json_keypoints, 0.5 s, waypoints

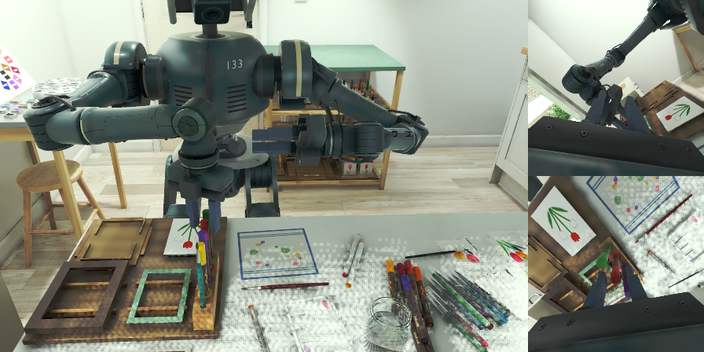R 457 5 161, 0 0 -100, 44 90 0, 34. L 387 110 297, 0 -100 0, -57 1 -82, 34. Base. Camera 1084 92 601, -88 4 -48, 4 100 0
{"right": {"points": [456.7, 5.2, 280.9, 445.0, -19.0, 160.9, 468.4, 29.4, 161.0]}, "left": {"points": [387.3, 230.1, 297.6, 371.3, 110.2, 274.6, 402.1, 109.9, 319.5]}, "base": [0.0, 0.0, 0.000]}

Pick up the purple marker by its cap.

{"right": {"points": [490.5, 4.4, 308.9, 477.8, -19.0, 188.9, 501.3, 29.4, 189.0]}, "left": {"points": [387.0, 229.8, 297.9, 371.0, 110.0, 274.9, 401.8, 109.7, 319.8]}}
